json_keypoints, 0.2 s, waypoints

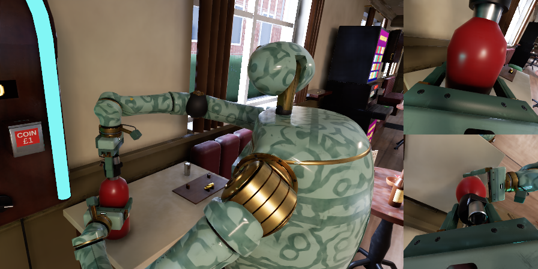R 547 34 246, 1 -1 -100, -40 92 -2, 51. L 549 28 124, 37 -93 0, -93 -37 0, 93. Base. Camera 3 649 647, 35 -88 -32, -92 -38 6
{"right": {"points": [545.3, 35.1, 366.3, 561.2, 1.0, 246.9, 532.9, 66.4, 245.7]}, "left": {"points": [505.2, 140.0, 123.1, 496.7, 7.7, 123.3, 601.6, 48.9, 123.8]}, "base": [0.0, 0.0, 0.000]}

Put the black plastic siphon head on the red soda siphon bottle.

{"right": {"points": [545.4, 36.4, 365.0, 543.6, 3.8, 245.2, 549.8, 66.6, 244.7]}, "left": {"points": [506.3, 139.6, 122.6, 501.3, 9.1, 122.5, 597.2, 45.9, 123.5]}, "base": [-0.2, -0.3, 0.000]}
